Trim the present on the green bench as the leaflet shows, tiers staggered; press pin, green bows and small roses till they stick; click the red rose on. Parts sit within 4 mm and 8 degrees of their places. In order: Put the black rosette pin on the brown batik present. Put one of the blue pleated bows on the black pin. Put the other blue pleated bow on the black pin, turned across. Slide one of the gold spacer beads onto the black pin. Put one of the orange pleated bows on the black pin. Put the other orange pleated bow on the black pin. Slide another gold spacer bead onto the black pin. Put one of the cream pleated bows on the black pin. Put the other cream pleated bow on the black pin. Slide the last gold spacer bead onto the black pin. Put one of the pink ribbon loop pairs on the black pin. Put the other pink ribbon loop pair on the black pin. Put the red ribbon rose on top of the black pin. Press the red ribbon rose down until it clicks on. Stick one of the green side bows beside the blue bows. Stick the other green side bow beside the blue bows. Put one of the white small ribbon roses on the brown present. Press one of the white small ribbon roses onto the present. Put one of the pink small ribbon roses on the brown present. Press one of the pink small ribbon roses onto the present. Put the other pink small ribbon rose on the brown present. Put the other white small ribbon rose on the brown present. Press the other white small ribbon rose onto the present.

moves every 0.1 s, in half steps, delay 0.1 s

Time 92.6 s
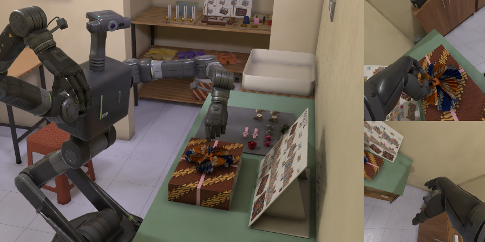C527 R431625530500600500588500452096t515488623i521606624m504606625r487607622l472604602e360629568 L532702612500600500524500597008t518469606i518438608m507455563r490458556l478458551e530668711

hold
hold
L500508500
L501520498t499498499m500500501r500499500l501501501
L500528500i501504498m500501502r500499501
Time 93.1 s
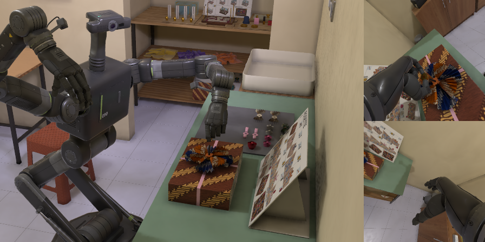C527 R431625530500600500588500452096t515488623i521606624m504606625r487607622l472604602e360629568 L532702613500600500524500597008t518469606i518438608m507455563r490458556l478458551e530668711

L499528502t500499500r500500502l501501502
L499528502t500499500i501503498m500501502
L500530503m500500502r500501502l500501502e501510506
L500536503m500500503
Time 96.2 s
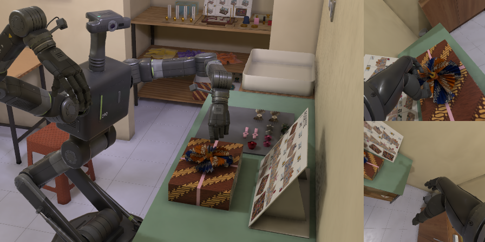C527 R431625530500600500588500452096t515488623i521606624m504606625r487607622l472604602e360629568 L535704619500600500509500600018t517476606i517431608m506456574r490460566l479461559e531666720

L560492626500464500500
L560496626500464500500e477500608
L560498626500464500500
L559498625500464500500
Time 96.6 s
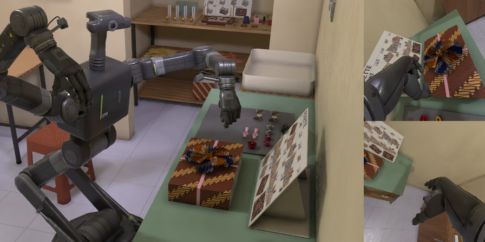C527 R431625530500600500588500452096t515488623i521606624m504606625r487607622l472604602e360629568 L548702644500600500484500599018t517476606i517431608m506456574r490460566l479461559e528667743

L560500626502464501500
L560504626502464501500
L562506627503464500500e458512576
L560506626501464498500e457506567
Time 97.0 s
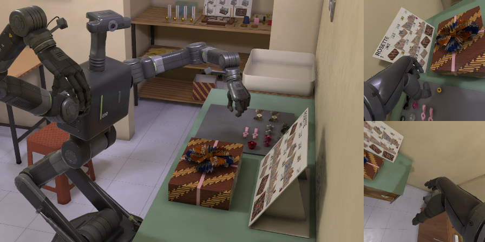C527 R431625530500600500588500452096t515488623i521606624m504606625r487607622l472604602e360629568 L560702668499600500461500592018t517476606i517431608m506456574r490460566l479461559e521669761

L560506623500466500500
L560510623500466500500
L562514624502464501500
L562514624501464498500
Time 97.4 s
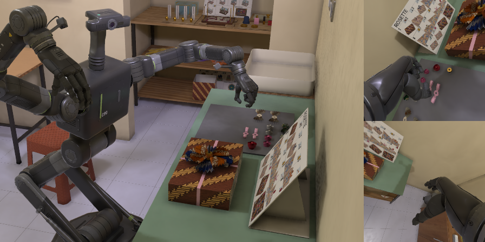C527 R431624530500600500588500452096t515488623i521606624m504606625r487607622l472604602e360629568 L570703690499600499442500581018t517476606i517431608m506456574r490460566l479461559e512671774

L560518620501464498500
L558524622501464498500
L558530619500464500500
L558538619500464500500
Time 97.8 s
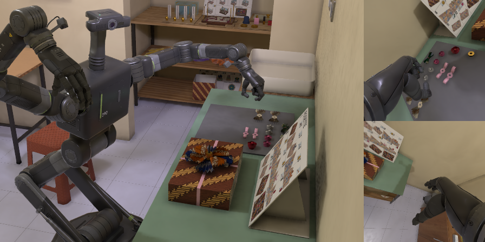C527 R431625530500600500588500452096t515488623i521606624m504606625r487607622l472604602e360629568 L584708717500600500422500562018t517476606i517431608m506456574r490460566l479461559e506674781

L556548615500464500500
L553560605503464500500
L544570588503464500500
L532580564501466498500
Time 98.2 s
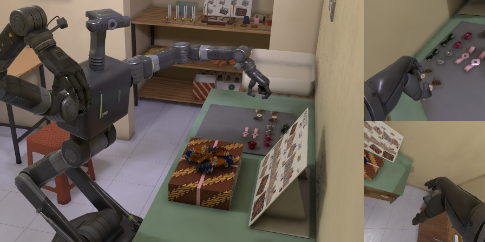C527 R431625530500600500588500452096t515488623i521606624m504606625r487607622l472604602e360629568 L595717740499600499409500541018t517476606i517431608m506456574r490460566l479461559e504676783

L518574536501474498500
L506560515501486498500
L502538501
hold
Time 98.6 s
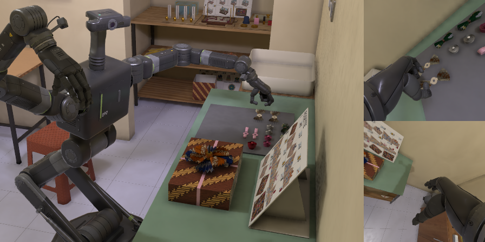C527 R431625530500600500588500452096t515488623i521606624m504606625r487607622l472604602e360629568 L600732749499600500403500524018t517476606i517431608m506456574r490460566l479461559e504679783

hold
hold
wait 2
L500498497
hold
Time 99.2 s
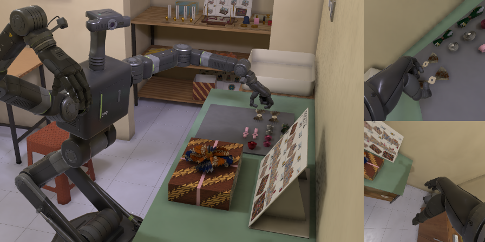C527 R431625530500600500588500452096t515488623i521606624m504606625r487607622l472604602e360629568 L600734749500600500403500524018t517476606i517431608m506456574r490460566l479461559e504679783

hold
hold
L497508498
L495518496500502500500
L495530496
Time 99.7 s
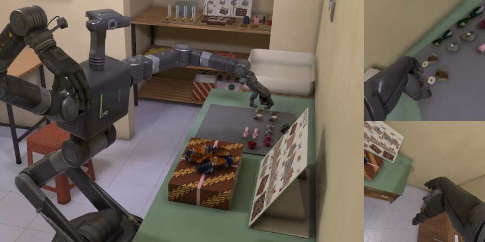C527 R431625530500600500588500452096t515488623i521606624m504606625r487607622l472604602e360629568 L600735749500600500403500524018t517476606i517431608m506456574r490460566l479461559e504679783

L498534499
L500532500
L500528500
L498520499
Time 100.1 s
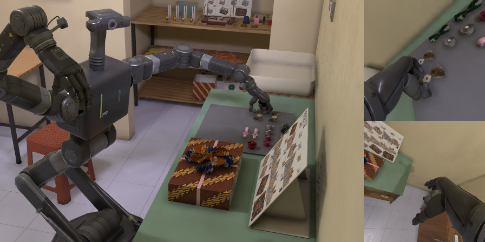C527 R431625530500600500588500452096t515488623i521606624m504606625r487607622l472604602e360629568 L600742749500600500403500525018t517476606i517431608m506456574r490460566l479461559e504680782

L498514499
hold
L500502500
hold
hold
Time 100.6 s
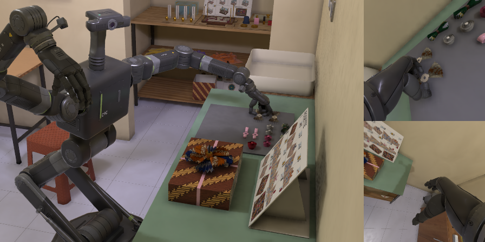C527 R431625530500600500588500452096t515488623i521606624m504606625r487607622l472604602e360629568 L600744749500600500403500525017t517476606i517431607m506456574r490460566l479461559e505681782

Lt500495500i500504501
hold
Li500504500
Li501505500
Lt500499500
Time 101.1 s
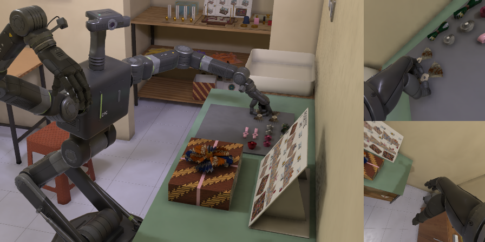C527 R431625530500600500588500452096t515488623i521606624m504606625r487607622l472604602e360629568 L600744749500600500403500525011t517471606i517435607m506456574r490460566l479461559e505681782

Lt500502500i500500501
Lt500499499i500501499m500500499r500500499
Lt500498499i500502499m500500497r500500497l500500498
Lt501497499i501504499
Lm500500497r500500497l500500497
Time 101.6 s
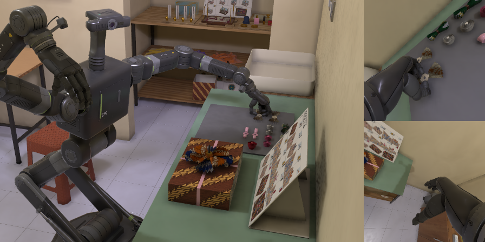C527 R431625530500600500588500452096t515488623i521606624m504606625r487607622l472604602e360629568 L600744749500600500403500525011t517472606i518436607m507456573r490460565l479461559e505681782

L500492500m500500497r500500497
L498478499i500504499m500500497r500500497l500500498
L498454496t500497499m500500497l500499498
L497430490t500495498i501506498m500500497r500499498l501499498
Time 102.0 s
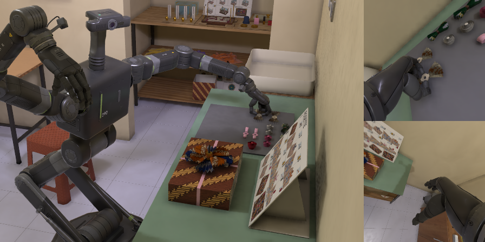C527 R431625530500600500588500452096t515488623i521606624m504606625r487607622l472604602e360629568 L599743749500600500403500525010t518471606i518436608m507456569r490460561l479461556e504681782

L491414478
L481404463m500500497r500499498l500499498
L471406446
L465412431m500499498r499499498l500499498
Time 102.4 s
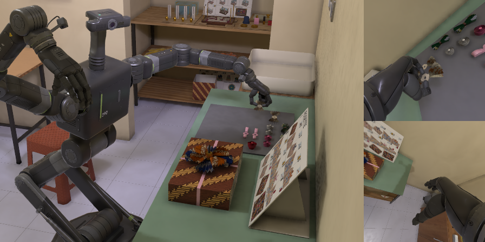C527 R431625530500600500588500452096t515488623i521606624m504606625r487607622l472604602e360629568 L598728745500600500403500525010t518471607i518436608m507456565r491459559l479459553e503678784

L461424418
L456434409
L454444405m500500499r500499499l500500499e520484483
L451452403
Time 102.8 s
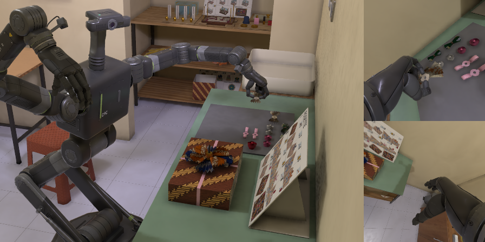C527 R431625530500600500588500452096t515488623i521606624m504606625r487607622l472604602e360629568 L590712730500600500403500525010t518471607i518436608m507455563r490459557l479458552e504676782

L450458400
L449466399
L448470396
L447474397
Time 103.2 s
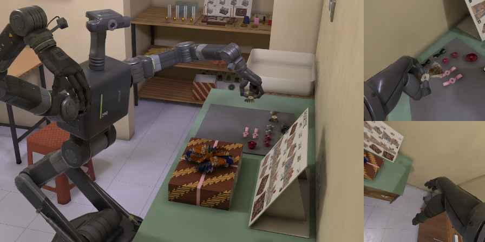C527 R431625530500600500588500452096t515488623i521606624m504606625r487607622l472604602e360629568 L580704710500600500403500525010t518471607i518436608m507455562r490458556l478459551e509674777

L448476396e540480447
L448480396
L447482395
L447486397
